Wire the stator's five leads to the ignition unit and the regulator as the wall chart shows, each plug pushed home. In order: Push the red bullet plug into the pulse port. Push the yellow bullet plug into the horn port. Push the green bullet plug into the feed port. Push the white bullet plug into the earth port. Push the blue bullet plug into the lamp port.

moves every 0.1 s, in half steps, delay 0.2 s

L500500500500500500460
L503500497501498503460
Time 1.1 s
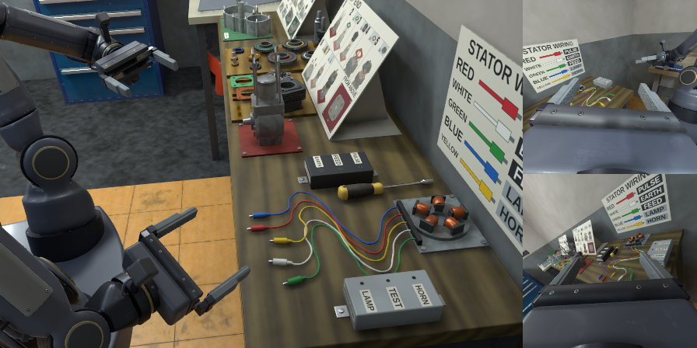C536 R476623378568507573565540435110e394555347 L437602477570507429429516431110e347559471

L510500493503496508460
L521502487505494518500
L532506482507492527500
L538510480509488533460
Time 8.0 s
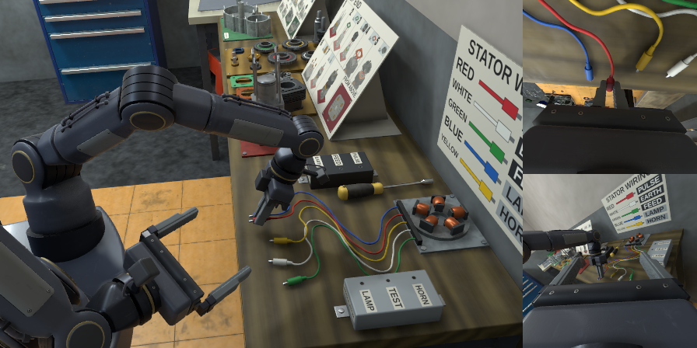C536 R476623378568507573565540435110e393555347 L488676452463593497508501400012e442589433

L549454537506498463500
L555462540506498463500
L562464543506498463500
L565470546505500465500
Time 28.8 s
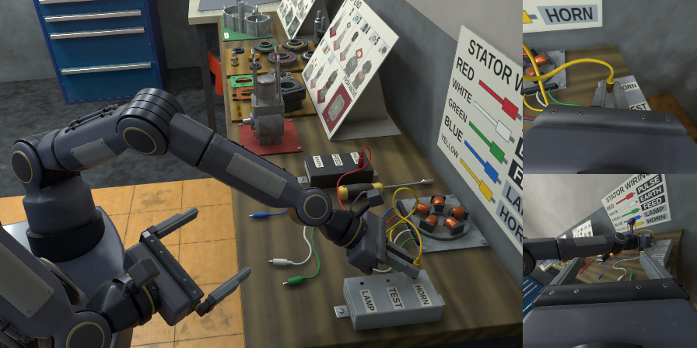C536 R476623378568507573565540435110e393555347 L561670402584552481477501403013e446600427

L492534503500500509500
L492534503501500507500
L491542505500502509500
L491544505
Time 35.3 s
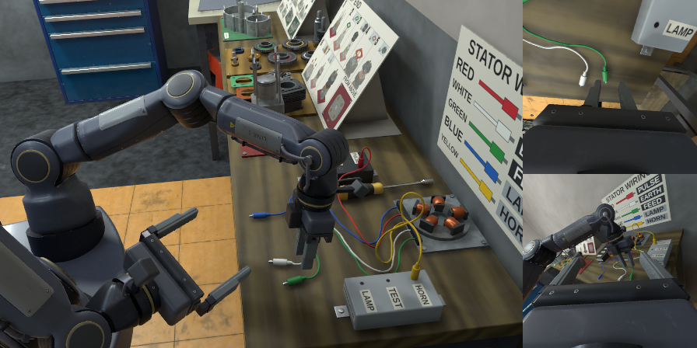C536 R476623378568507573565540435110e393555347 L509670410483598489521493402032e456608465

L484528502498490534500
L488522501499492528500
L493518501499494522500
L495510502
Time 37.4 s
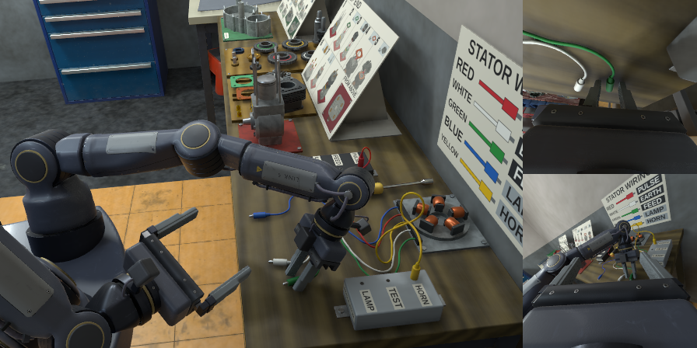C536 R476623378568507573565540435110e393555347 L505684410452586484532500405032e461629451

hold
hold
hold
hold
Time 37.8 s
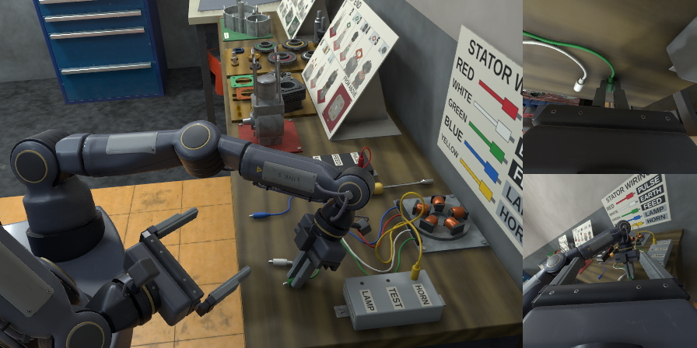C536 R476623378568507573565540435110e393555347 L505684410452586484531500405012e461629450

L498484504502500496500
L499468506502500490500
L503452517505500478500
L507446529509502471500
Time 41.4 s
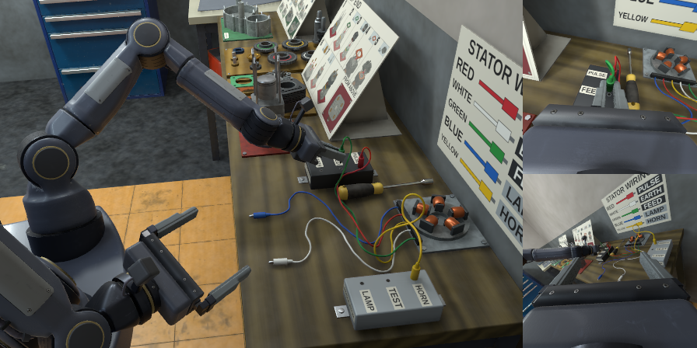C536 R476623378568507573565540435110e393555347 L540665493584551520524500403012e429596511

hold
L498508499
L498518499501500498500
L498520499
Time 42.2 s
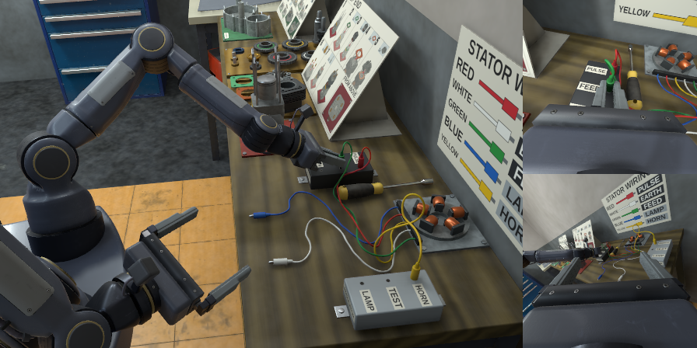C536 R476623378568507573565540435110e393555347 L540669493584550520524500403012e431599512

L494534499499500508500
L492536499497500507500
L492540499497500507500
L492542499498500510500
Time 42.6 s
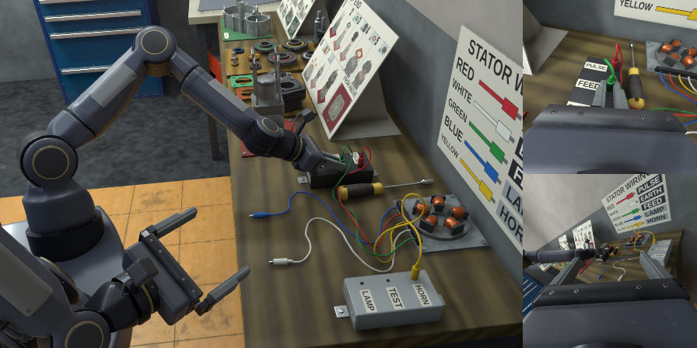C536 R476623378568507573565540435110e394555347 L540672493583551521524500403012e432601512

L492540499
L494524499499500508500
L496510500498500504500
L496506500499500502500
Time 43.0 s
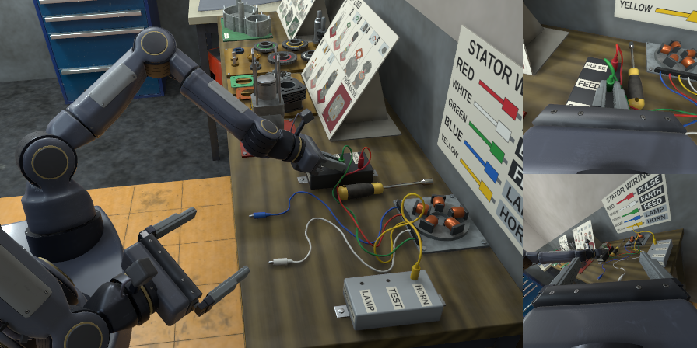C536 R476623378568507573565540435110e394555346 L540672493584550521524500403012e432601512

hold
hold
L496500498
L496496498500500500500
L496494498
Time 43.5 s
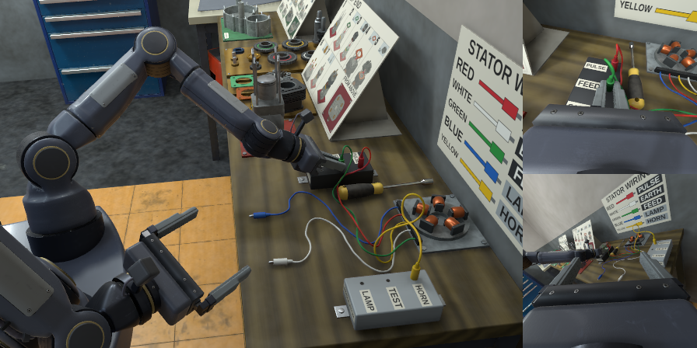C536 R476623378568507573565540435110e393555347 L540672493584550521524500403012e432601512

hold
hold
L496494498500500500520
hold
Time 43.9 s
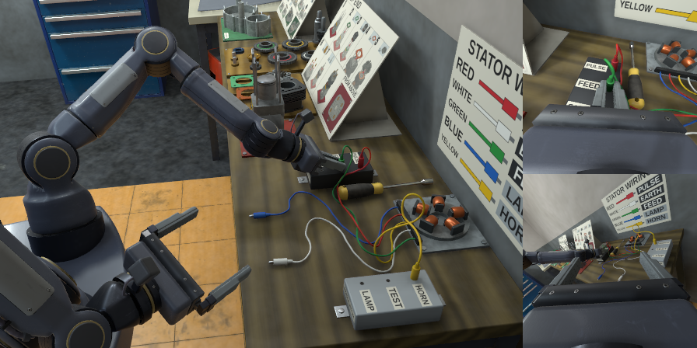C536 R476623378568507573565540435110e393555347 L540672493584550521524500403012e432601512

hold
hold
hold
hold
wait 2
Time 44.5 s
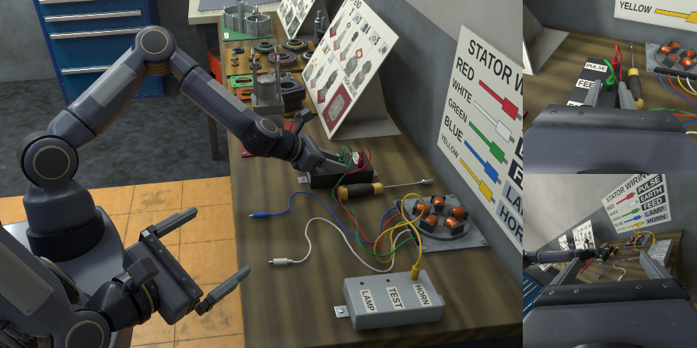C536 R476623378568507573565540435110e393555347 L540671493584550521524500403032e432601512

hold
L486492496499502502500
L472484490499502506500
L459478479499502517500
L453478468496502529500
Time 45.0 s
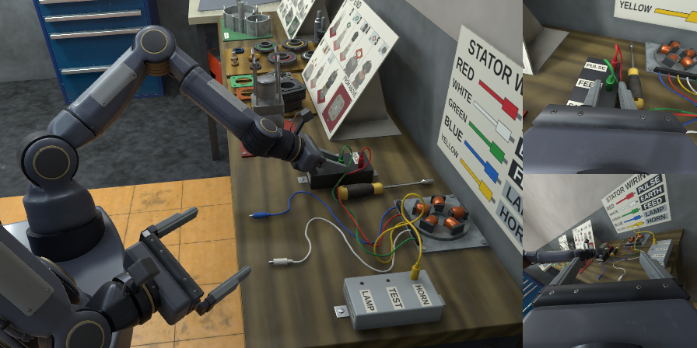C536 R476623378568507573565540435110e393555347 L539671492584551520524500403032e431600512

L452476456495504535500
L451480448494504537500
L452486441494504537500e493474477
L452488437494504537500e501492487
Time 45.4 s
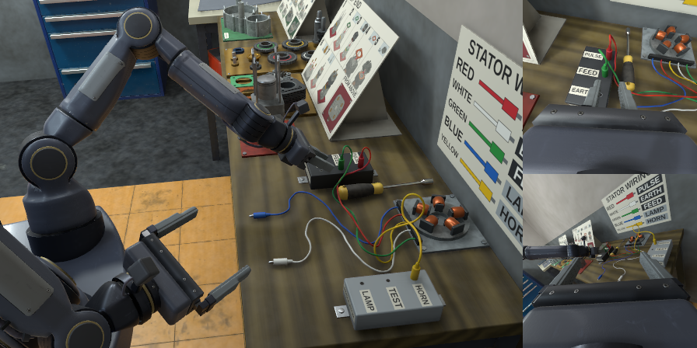C536 R476623378568507573565540435110e393555347 L530666486573566518521502402032e427587505

L454492431494504539500
L455494425494504539500
L457498424494504537500
L458500422494504537500
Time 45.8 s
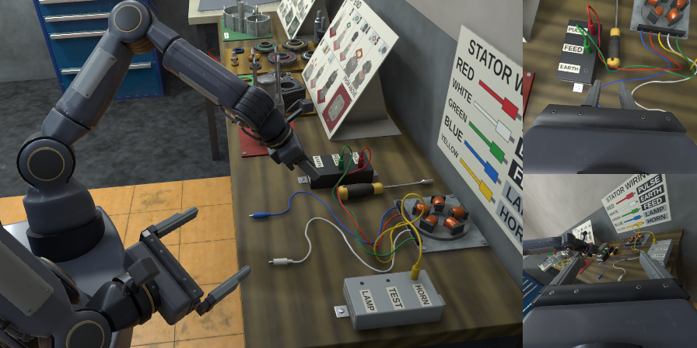C536 R476623378568507573565540435110e393555347 L520664473553584513518504402032e426583501

L461504421494504537500
L464506423494504537500
L465508425494504537500
L467510426495504535500
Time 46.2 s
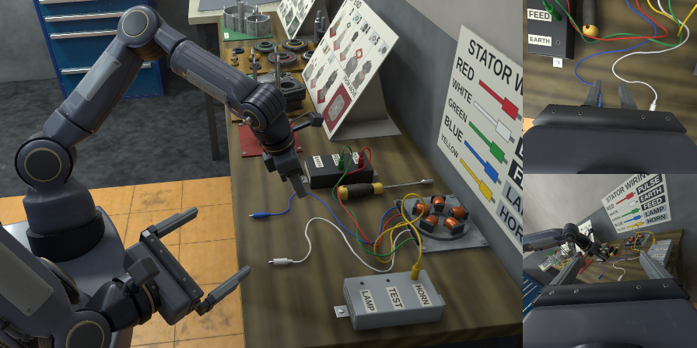C536 R476623378568507573565540435110e393555347 L511664456529595508513505401032e433585495

L470514430495504535500
L475516434494504537500
L477520439494504537500
L479522445494504537500
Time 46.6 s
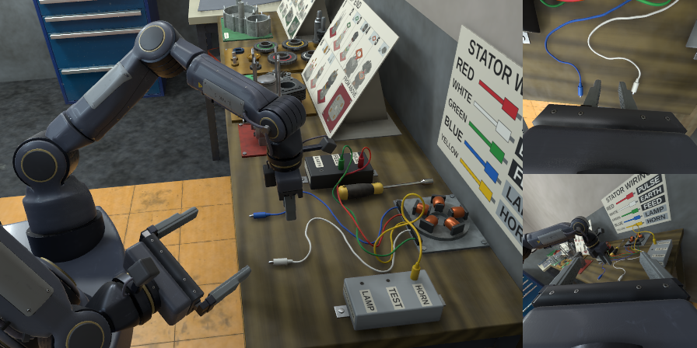C536 R476623378568507573565540435110e393555347 L503667439499600504508504400032e446594483

L482524452494502537500
L485526460495502535500
L488526473496504533500
L491526481495504531500
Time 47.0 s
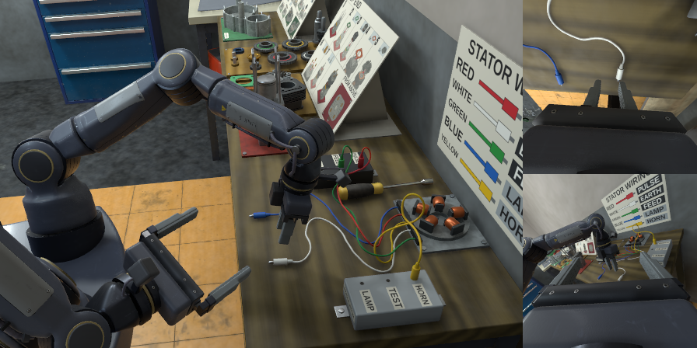C536 R476623378568507573565540435110e393555347 L499672427471596501505502400032e455606471

L495522491496504524500
L496514498497502516500
hold
hold
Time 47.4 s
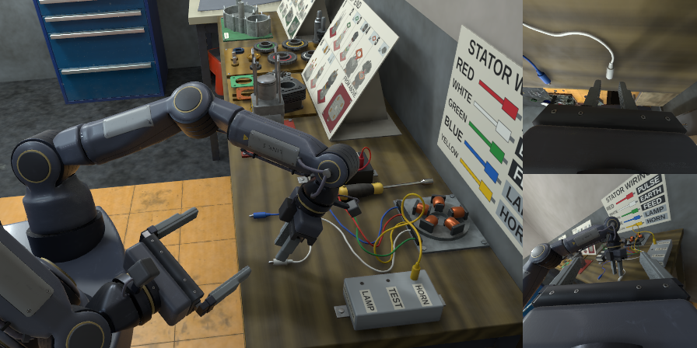C536 R476623378568507573565540435110e393555347 L498677423451587499502500400032e459617462

hold
L497500501
hold
L499508502
L499516502
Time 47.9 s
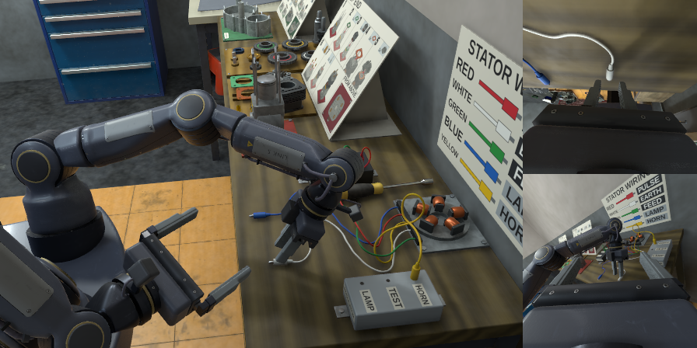C536 R476623378568507573565540435110e393555347 L498678423450587499502500400032e459618462

L498524504
L498526504
L497522501
L498512499
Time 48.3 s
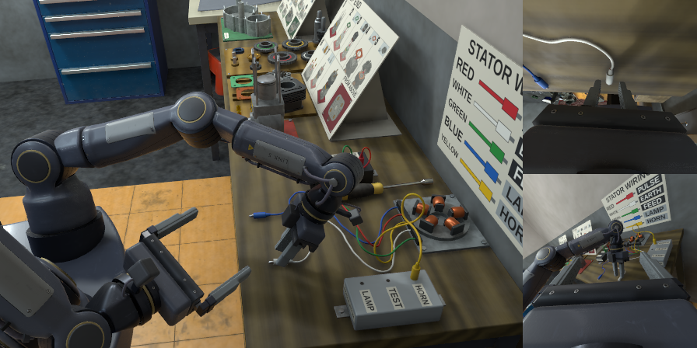C536 R476623378568507573565540435110e393555347 L498681424450587499502500400032e459619462

L497504501
hold
hold
L497498501500500500468
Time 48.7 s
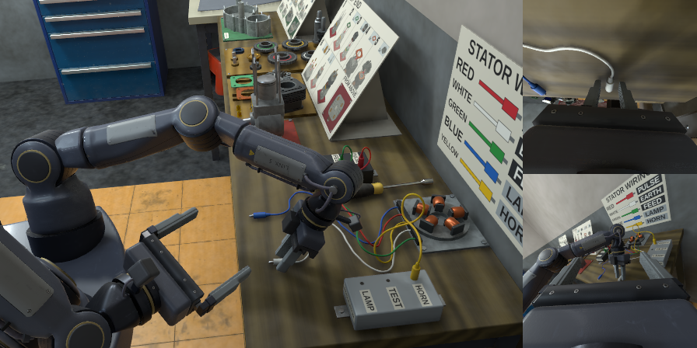C536 R476623378568507573565540435110e393555347 L498684424450587499502500400032e460621462

hold
hold
hold
hold
hold
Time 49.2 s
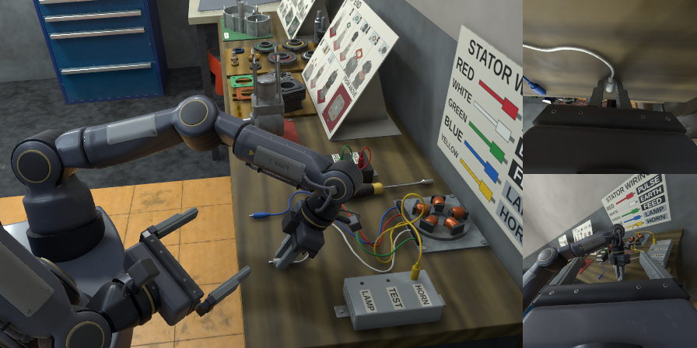C536 R476623378568507573565540435110e393555347 L498684424450587499502500400013e460621462

hold
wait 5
L498486504500500496500
L499470506500500491500
L502454514502498481500
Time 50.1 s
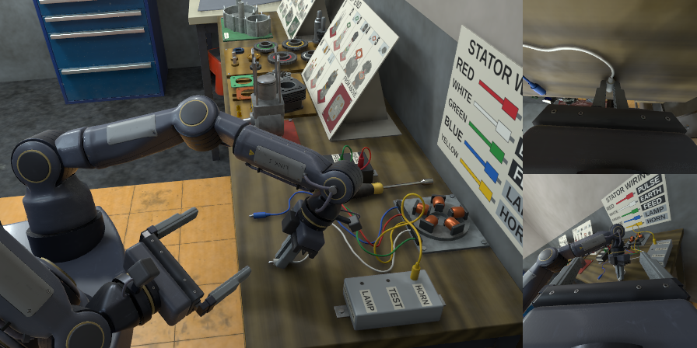C536 R476623378568507573565540435110e393555347 L498683424451587499502500400012e460620463

L505446522504498471500
L511444534503498464500
L515448544503496464500
L518454552503496464500
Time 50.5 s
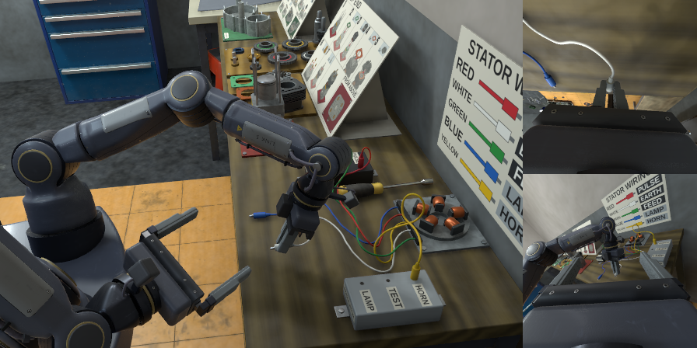C536 R476623378568507573565540435110e393555347 L500674427465594500503501400012e456610469

L522460558503498464500
L525466566503498464500
L527470571505498465500
L528474574505498465500
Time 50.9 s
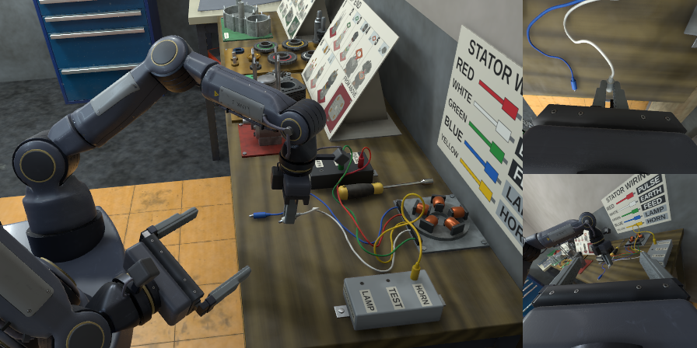C536 R476623378568507573565540435110e393555347 L505664441495600502506502400012e445594485

L529480577503498464500
L530486579503498464500
L531488582504496462500
L530490579504496462500
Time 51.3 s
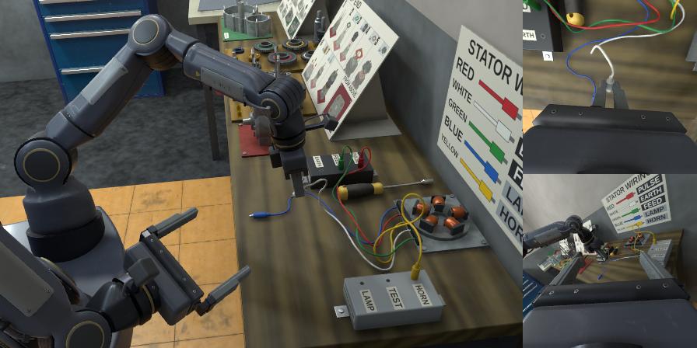C536 R476623378568507573565540435110e393555347 L512660457522598504508503400012e435587495

L529494577505498465500
L530500575505498465500
L528502570503498464500
L525504566504498462500
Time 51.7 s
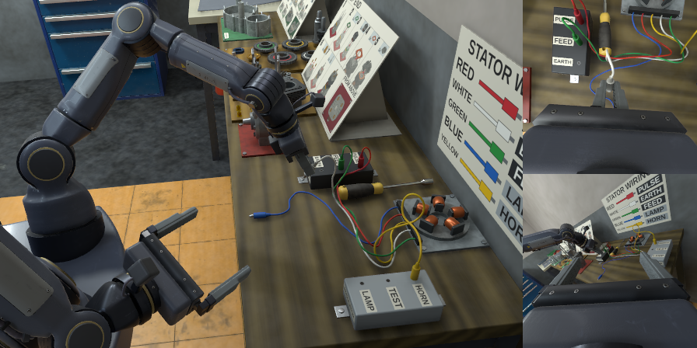C536 R476623378568507573565540435110e393555347 L519659472544590507511503401012e427585502

L523508561504496462500
L520510553504496462500
L514512541505498465500e493504510
L509514528504498467500e498524530
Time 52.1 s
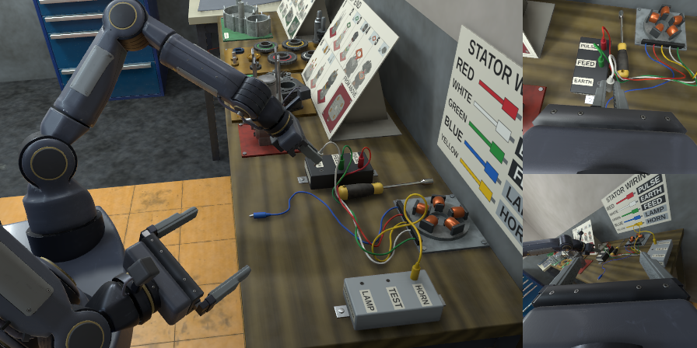C536 R476623378568507573565540435110e393555347 L525661486566574511514502401012e421583506

L507514518502498470500e499544546
L506508511502500475500e500546544
L502504505502500481500
L500500500500500489500
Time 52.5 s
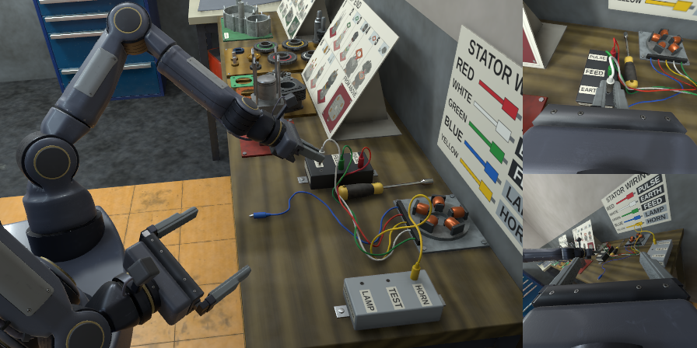C536 R476623378568507573565540435110e393555347 L527665492581557513515501401012e420587512

hold
hold
hold
hold
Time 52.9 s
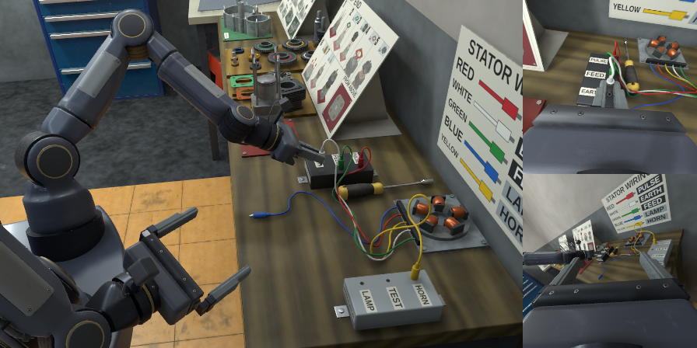C536 R476623378568507573565540435110e394555346 L527665492585552513515500401012e420592516

hold
L499498497
hold
L499498497
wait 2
L498510499501500498500
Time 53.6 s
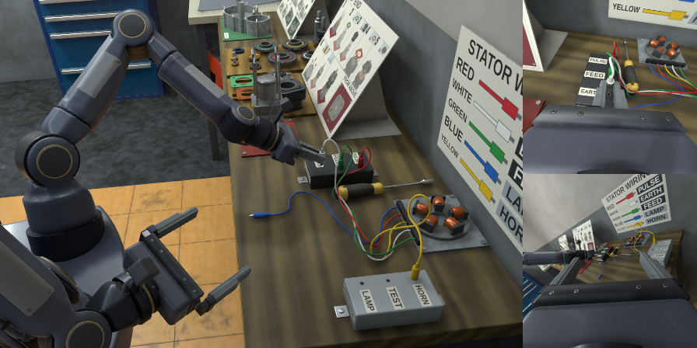C536 R476623378568507573565540435110e394555346 L527665492585552513515500401012e420592516

L498520499502500496500
L498520499
L498514499
L496514498
